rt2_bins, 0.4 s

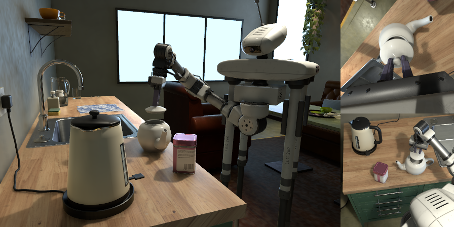R 542 -345 215, 6 -12 -99, 89 45 0, 20. Camera 1408 317 400, -81 -55 -21, -56 83 2

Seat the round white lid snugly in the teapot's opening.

0 130 125 100 128 128 128 255
